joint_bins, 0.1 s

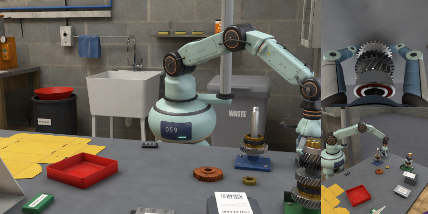R joints -54 60 59 -7 56 -88, 369 535 26, 0 -1 -100, -82 57 0, 74, tips 0 -45 146, 39 23 146, -39 23 146. Torso joints 287. Base. Camera 1669 333 487, -95 -24 -22, -24 97 -1

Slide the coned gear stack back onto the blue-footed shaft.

128 127 128 128 129 128 106 128 127 128 128 128 128 128 128 128 128 128 128 128
